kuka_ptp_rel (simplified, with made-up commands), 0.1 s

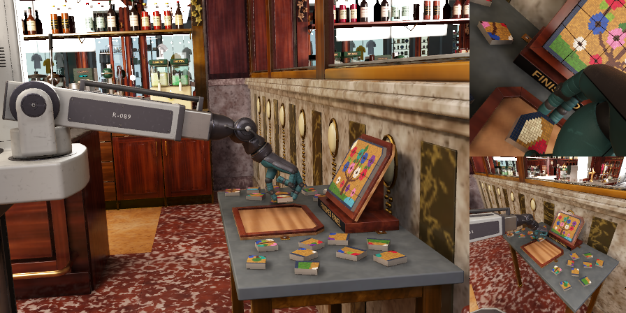R joints -6 79 57 -12 -41 19, 692 60 58, 3 -1 -100, 99 -11 3, 40, tips 15 17 122, 24 72 123, 6 72 123, -8 28 64, -17 31 57. Torso joints 597. Base. Camera 319 -1303 410, 16 97 -16, 98 -17 -4

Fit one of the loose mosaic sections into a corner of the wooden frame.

PTP_REL {A1 -0.31, A2 -0.32, A3 8.8, A4 -0.31, A5 0.48, A6 0.63}
GRIP(25.2)
